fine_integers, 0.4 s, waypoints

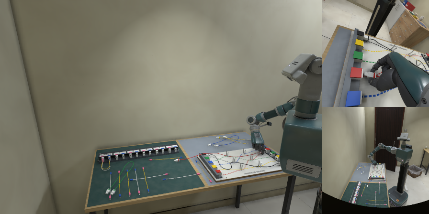R 236 -465 27, -14 -6 -99, -40 91 0, 5, tips 17 32 125, 23 60 126, 6 45 63, -10 43 56, -22 42 51. Base. Camera 89 929 745, 55 -78 -29, -82 -57 -2
23608,-46465,2686,6163,-29233,437,534,1708,3214,12475,2277,6006,12639,609,4489,6278,-1022,4300,5563,-2190,4153,5094,0,0,0

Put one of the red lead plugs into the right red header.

23620,-46469,2604,6192,-29232,428,1117,1543,2674,12446,2185,6404,12589,609,4389,6578,-1022,4200,5763,-2158,4099,5246,-6,-12,-2
